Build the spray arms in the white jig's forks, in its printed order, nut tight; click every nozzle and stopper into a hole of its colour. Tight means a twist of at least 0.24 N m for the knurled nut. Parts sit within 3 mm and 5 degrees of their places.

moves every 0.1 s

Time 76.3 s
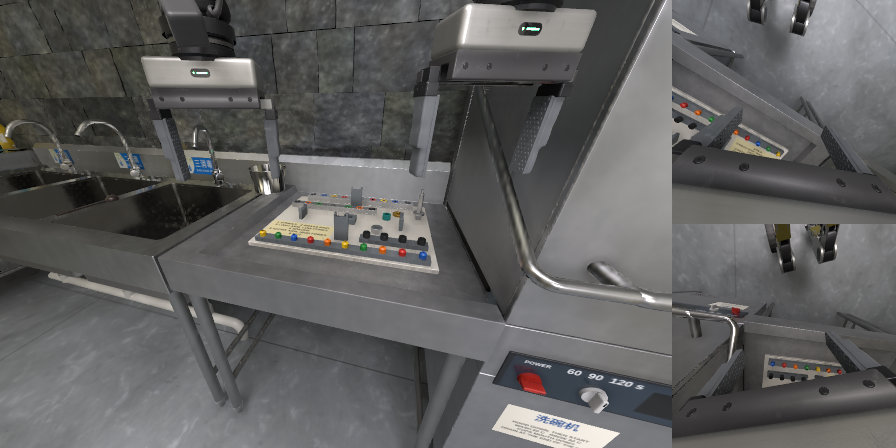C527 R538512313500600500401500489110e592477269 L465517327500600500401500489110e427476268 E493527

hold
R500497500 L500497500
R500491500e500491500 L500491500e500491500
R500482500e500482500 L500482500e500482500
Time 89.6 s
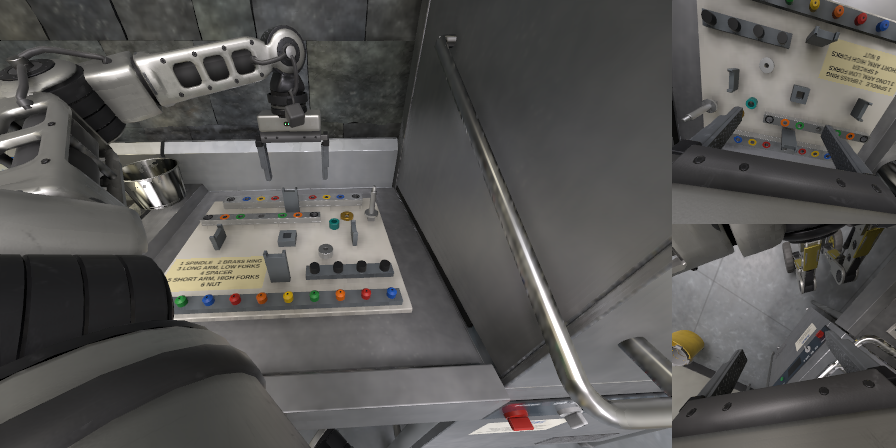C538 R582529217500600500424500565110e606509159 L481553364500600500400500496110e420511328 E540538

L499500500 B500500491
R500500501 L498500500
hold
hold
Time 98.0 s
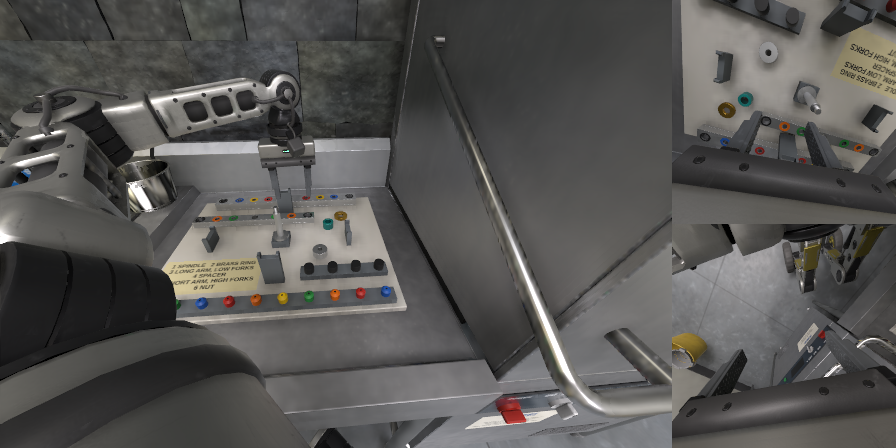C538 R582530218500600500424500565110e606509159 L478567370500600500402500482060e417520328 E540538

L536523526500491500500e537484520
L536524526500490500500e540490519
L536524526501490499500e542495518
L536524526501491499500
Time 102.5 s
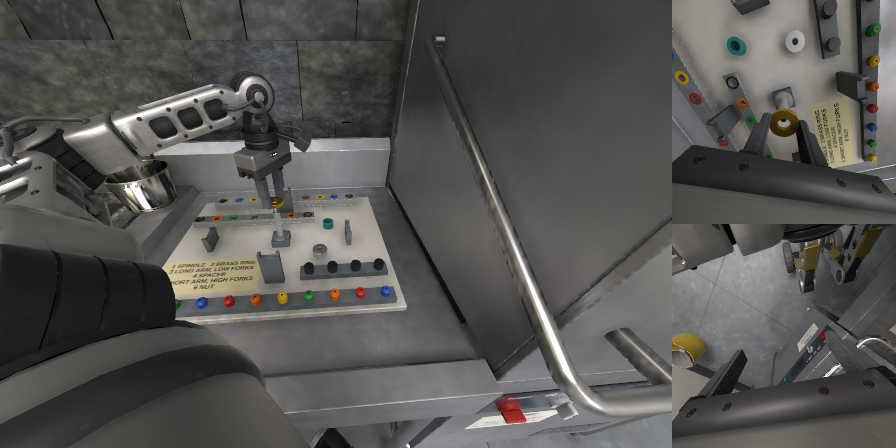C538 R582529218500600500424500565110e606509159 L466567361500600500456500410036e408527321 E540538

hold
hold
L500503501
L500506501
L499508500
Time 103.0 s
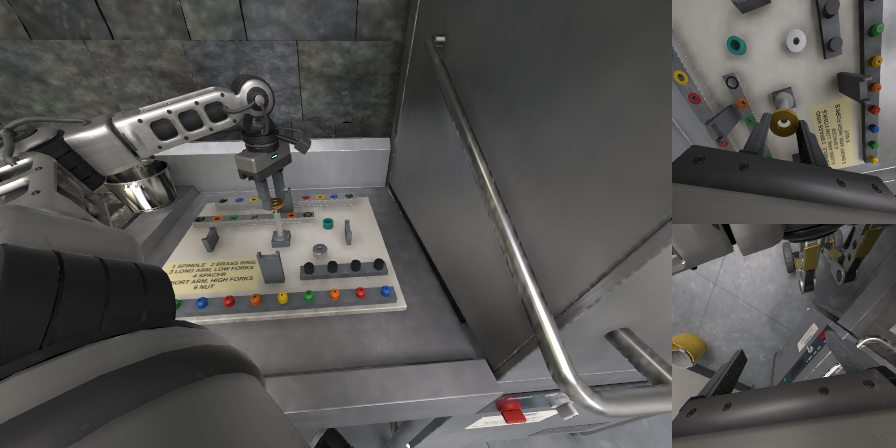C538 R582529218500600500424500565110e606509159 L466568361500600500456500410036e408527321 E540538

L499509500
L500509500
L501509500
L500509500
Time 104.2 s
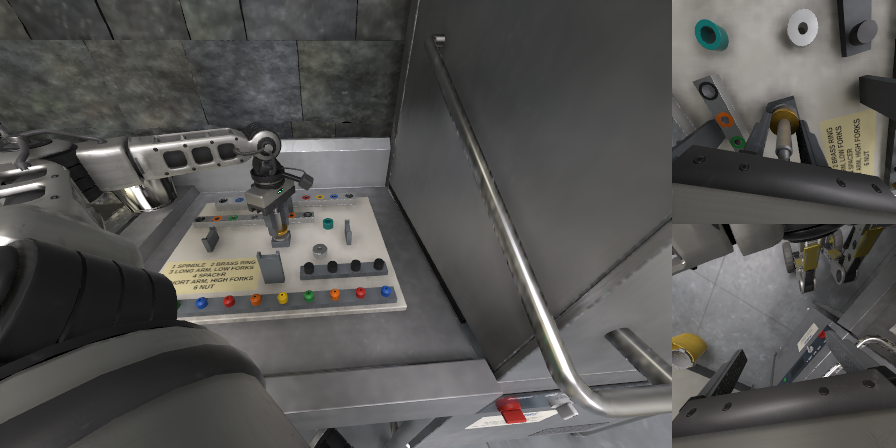C538 R582529218500600500424500565110e606509159 L466588361500600500456500410036e407530320 E540538

L500508500
L500504500
hold
hold
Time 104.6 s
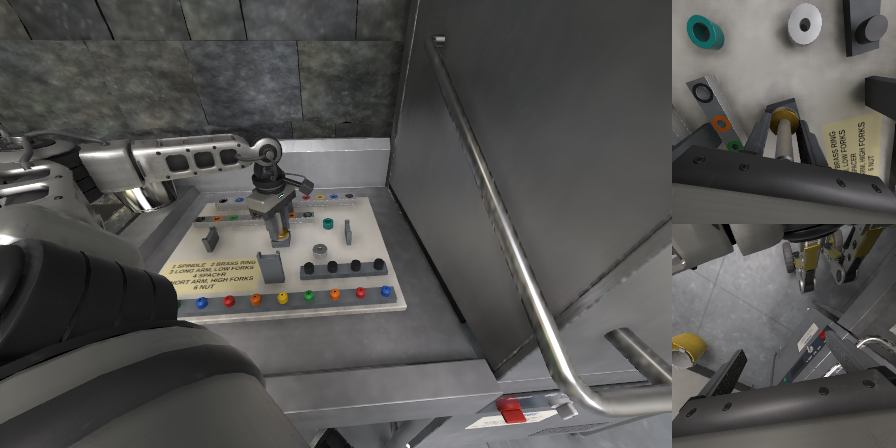C538 R582529218500600500424500565110e606509159 L466590362500600500456500410036e407530320 E540538

L500501500500500500517
hold
hold
hold
L500499500
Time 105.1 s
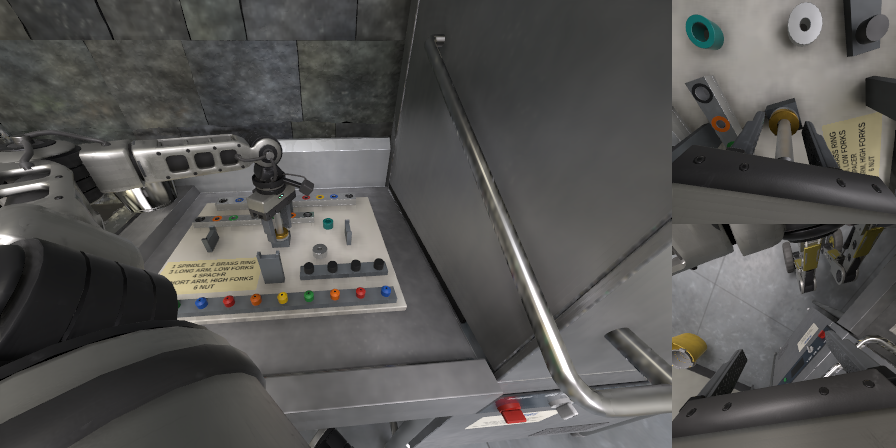C538 R582529218500600500424500565110e606509159 L466590361500600500456500410053e407530320 E540538

L500494500
L500487500
L500475500
L500465500
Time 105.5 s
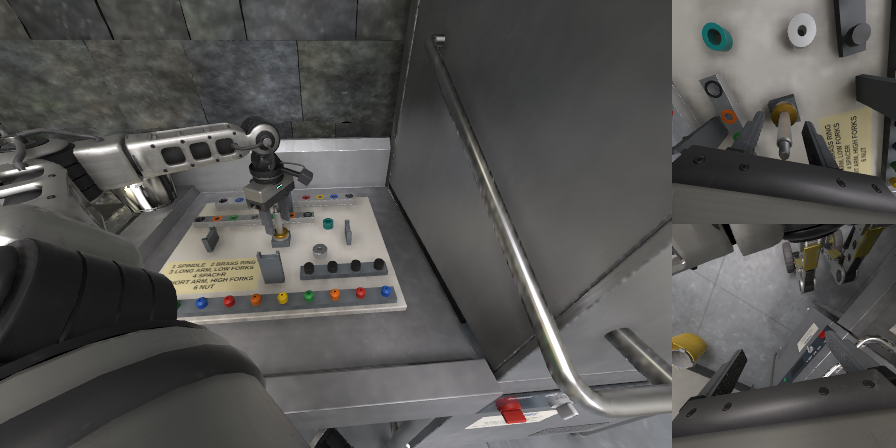C538 R582529218500600500424500565110e606509159 L466582361500600500456500410053e407530320 E540538

L500460499
L500460502500499500495
L499464513499496500500
L498472527499491501500
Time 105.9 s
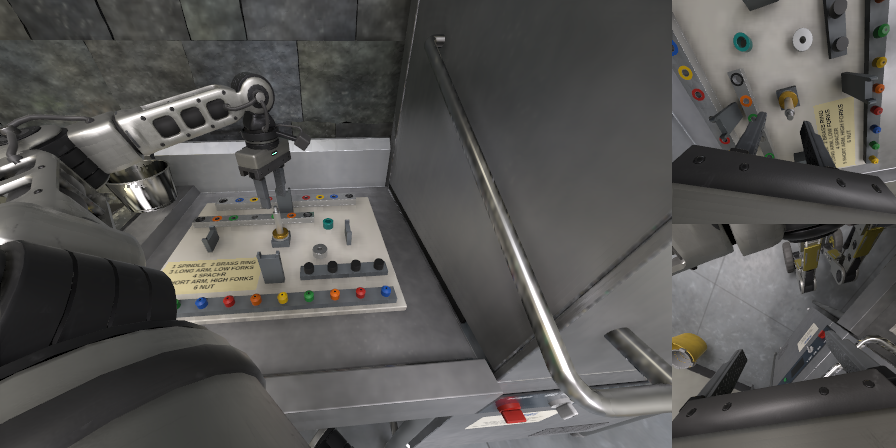C538 R582529218500600500424500565110e607509159 L466565365500600500460500408048e409527322 E540538

L497486540500487501500
L497498548500484500500
L496504551500483500500e526483517
L496505552501483500500
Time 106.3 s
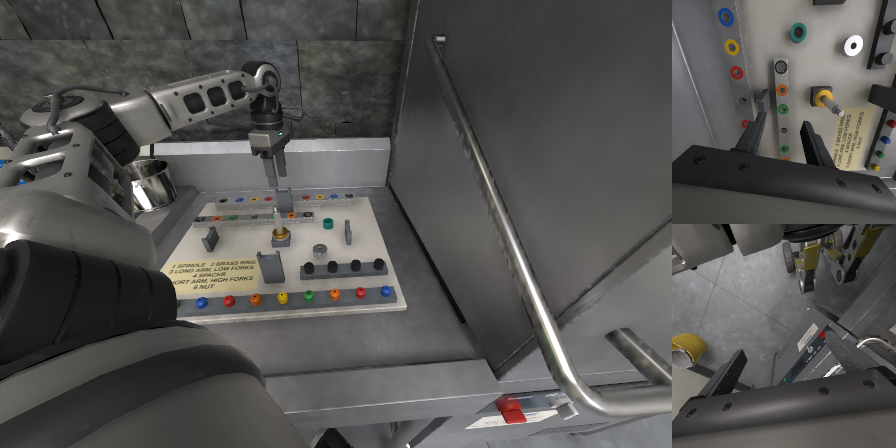C538 R582529218500600500424500565110e606509159 L464564386500600499484499401048e419520329 E540538

L495504552501483500500
L496508549501483500500
L497522537501487501500
L498538524501492501500
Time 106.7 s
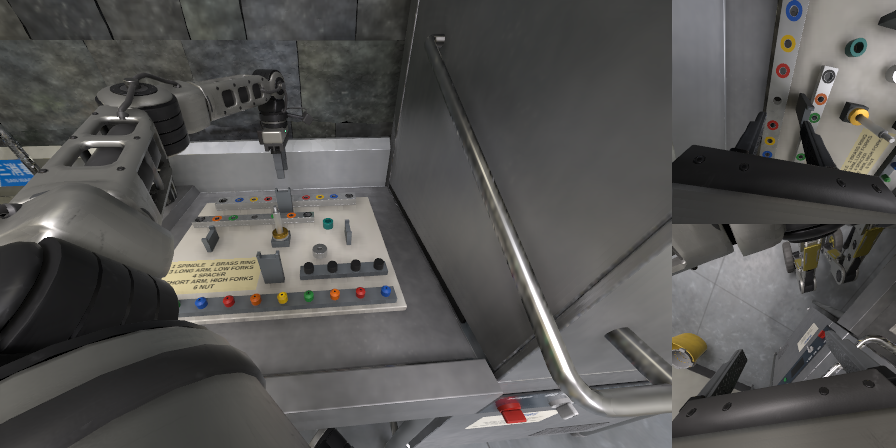C538 R582529218500600500424500565110e606509159 L463571404500600499505499400048e435517337 E540538

L498544512
L499542504501499500500
L499532501
L499520500
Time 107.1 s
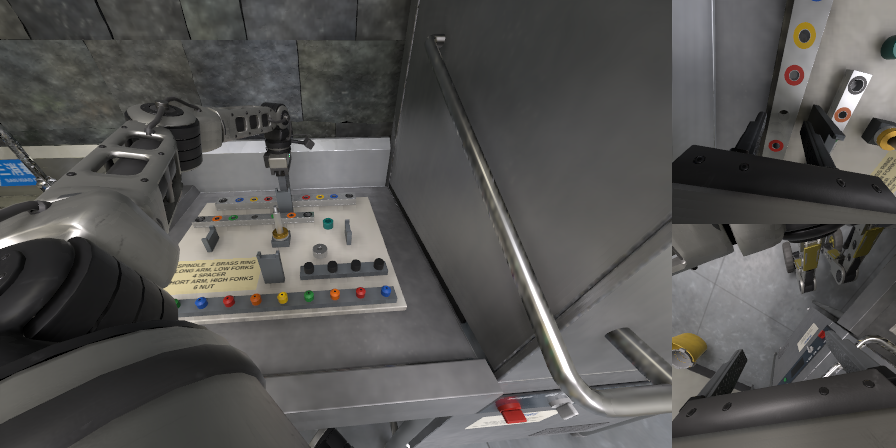C538 R582529218500600500424500565110e606509159 L463587406500600500507500400048e438523339 E540538

L500509500
hold
hold
L501502500
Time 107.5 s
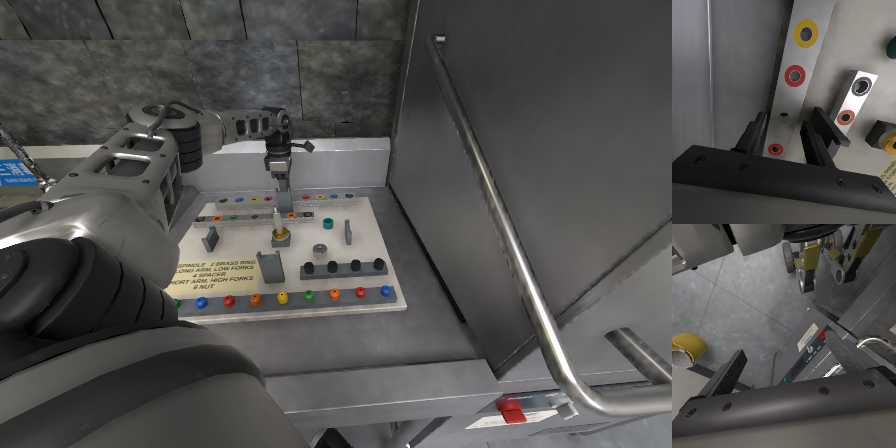C538 R582529218500600500424500565110e606509159 L463588406500600500507500400048e438524339 E540538

L501506500
L501511501
L500513501
L500512500
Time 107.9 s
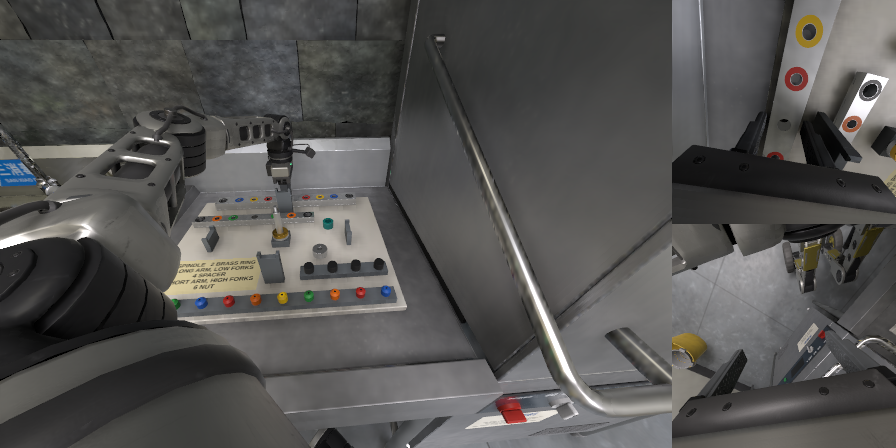C538 R582529218500600500424500565110e606509159 L463593406500600500507500400048e439526339 E540538

L500508500
hold
hold
L500500500500500500460
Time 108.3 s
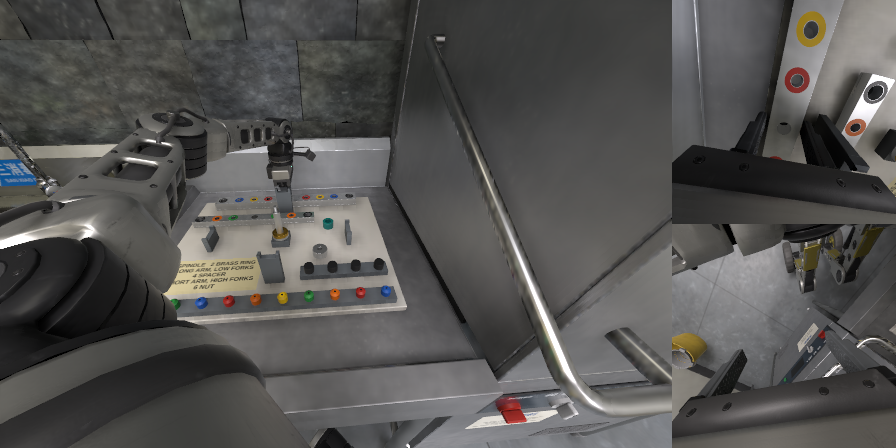C538 R582529218500600500424500565110e606509159 L463594406500600500507500400042e439527339 E540538

L500500500500500500460
L500500500500500500490
L500500500500500500490
L500499500500500500490
L500494500
L500485500
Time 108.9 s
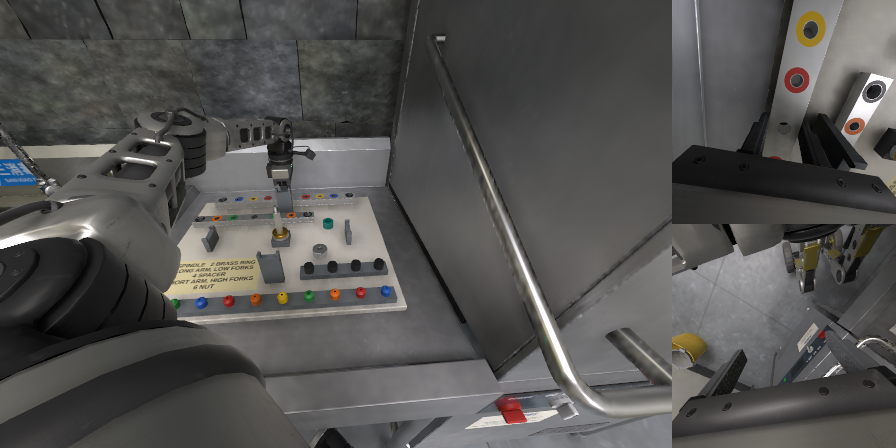C538 R582529217500600500424500565110e607509159 L463593406500600500507500400040e439526339 E540538

L500470500
L500457500
L501449498e498479497
L501449494e495479495
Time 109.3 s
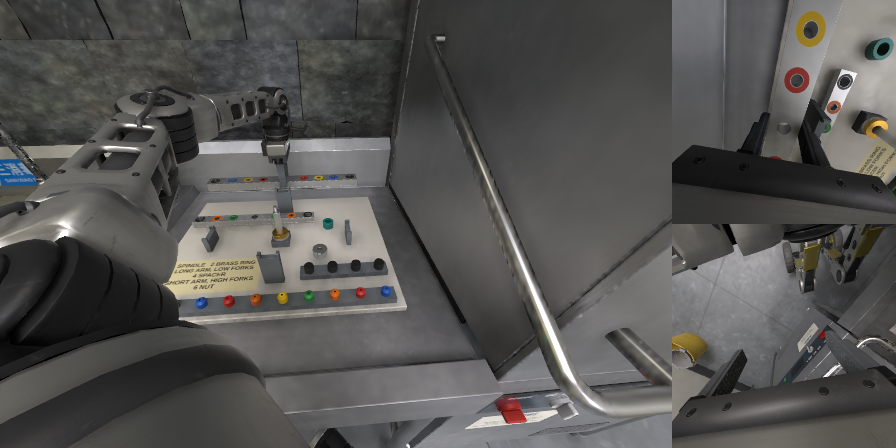C538 R582529218500600500424500565110e606509159 L463574406500600500507500400040e438520338 E540538

L503462480e479486489
L503476465e465495484
L502485455e460503481
L504489450e462509480
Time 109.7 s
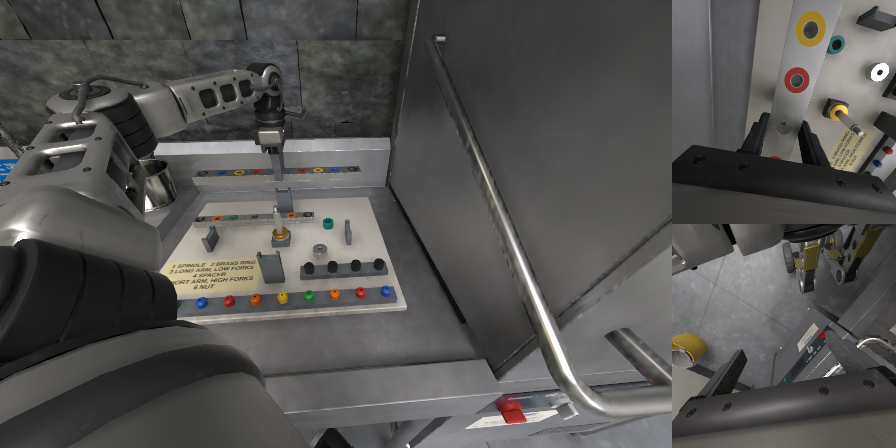C538 R582529218500600500424500565110e607509159 L464565390500600500507501400040e425517332 E540538

L505491447e467513481
L504491446e472513481
L504493449
L504496454
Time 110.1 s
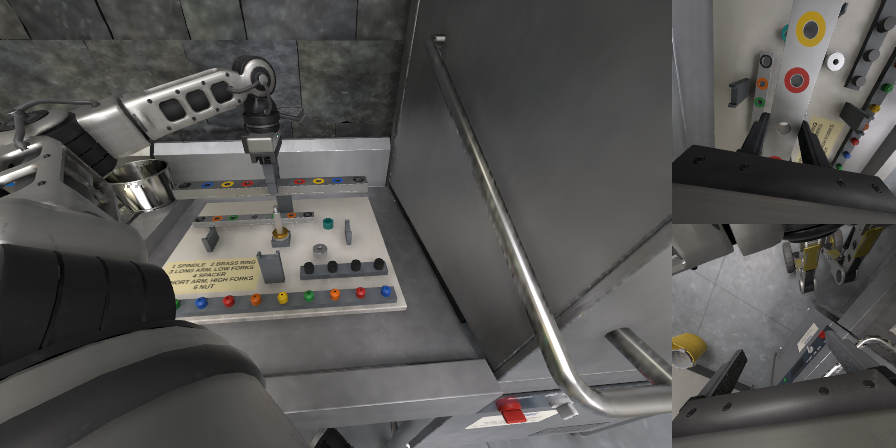C538 R582529218500600500424500565110e607509159 L466561368500600501507501400040e412523324 E540538

L503503468
L501509485
L500509496
L500504499
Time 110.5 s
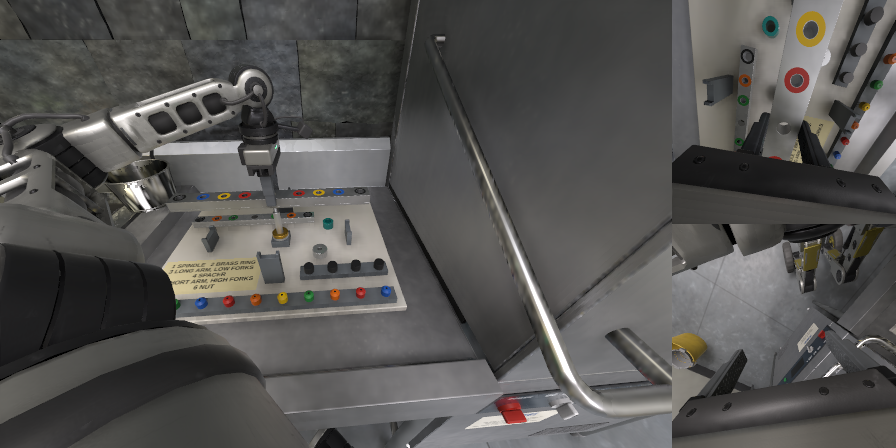C538 R582529218500600500424500565110e607509159 L466565361500600500507500400040e409526321 E540538

hold
hold
L501502500
L501505500
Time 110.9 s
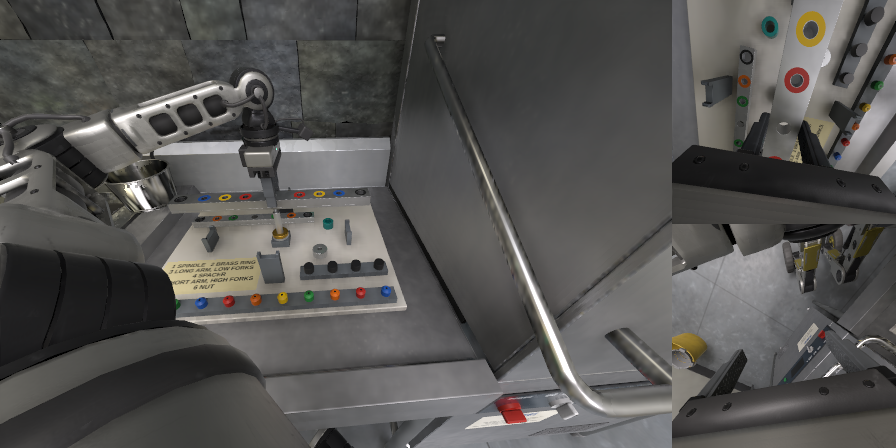C538 R582529218500600500424500565110e607509159 L466566361500600500507500400040e409527321 E540538

L501507500
L500508500
L500508500
L500509499
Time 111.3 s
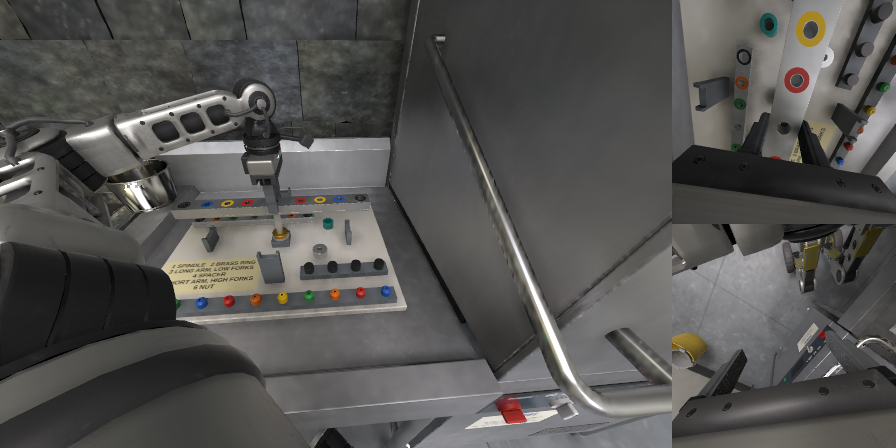C538 R582529218500600500424500565110e607509159 L467570361500600500507500400040e408527321 E540538

L500511499
L500513500
L500517500
L500521500
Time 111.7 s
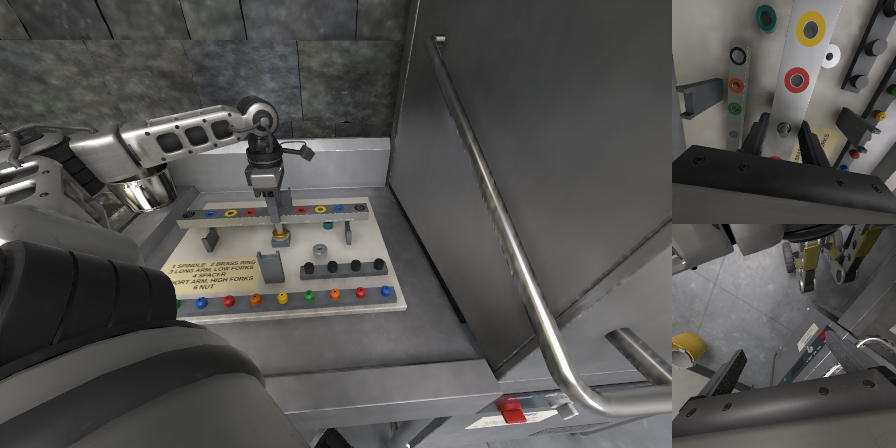C538 R582529218500600500424500565110e606509159 L467577361500600500507500400040e408528320 E540538

L500521500
L500520500
L500514500
L500508500
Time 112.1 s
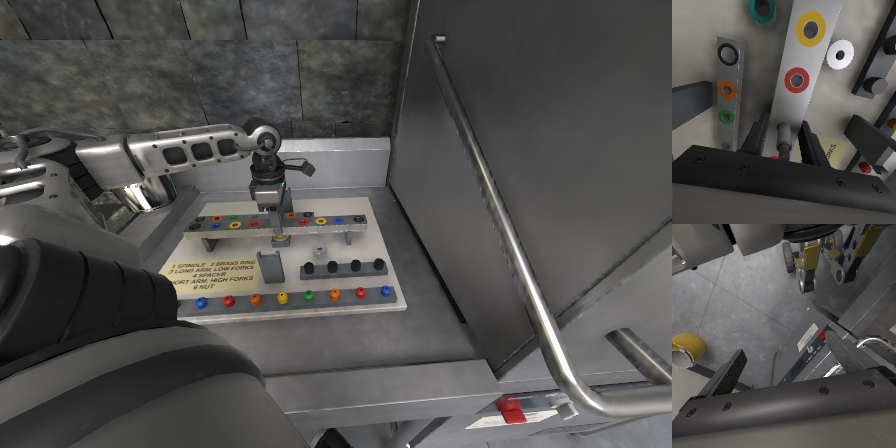C538 R582529218500600500424500565110e607509159 L466585361500600500507500400040e407529320 E540538

L500503499
hold
hold
hold
L500501500500500500513
